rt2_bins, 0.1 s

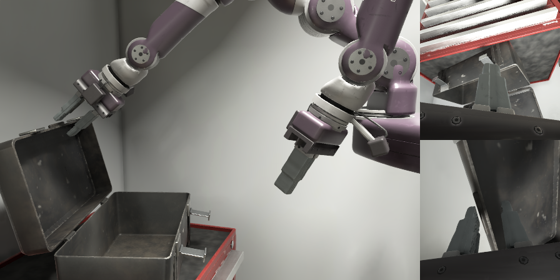R 636 -515 331, 66 -37 -65, -55 36 -76, 32. L 347 -126 257, 32 -36 -88, 91 37 19, 0. Camera 749 398 433, -44 -88 -16, -89 45 0

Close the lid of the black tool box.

0 131 126 125 126 128 130 167 129 125 124 129 123 121 255
